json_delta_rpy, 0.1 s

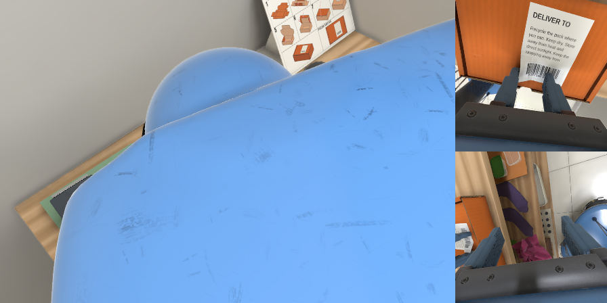R 371 -199 81, 42 0 -91, -79 -50 -37, 94. L 509 -78 77, -5 7 -100, 55 -83 -9, 40. Base. Camera -120 257 890, 62 -12 -78, -21 -98 -1

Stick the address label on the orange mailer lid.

{"left": {"grip": 0.46}}
